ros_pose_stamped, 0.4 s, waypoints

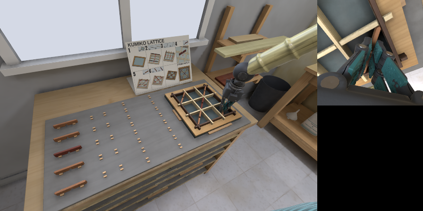R 503 -510 55, 0 0 -100, -80 -61 0, 7. Base. Camera 268 131 621, 54 -43 -72, -55 -83 8
pose: {position: {x: 0.5029, y: -0.5101, z: 0.0549}, orientation: {x: 0.896, y: -0.444, z: -0.001, w: 0.001}}
gripper: {position: 0.0073}
base: {forward: 0.0000, left: 0.0000, turn_left: 0.000}

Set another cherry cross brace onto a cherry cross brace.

pose: {position: {x: 0.5032, y: -0.5100, z: 0.0550}, orientation: {x: 0.896, y: -0.444, z: -0.001, w: 0.001}}
gripper: {position: 0.0185}
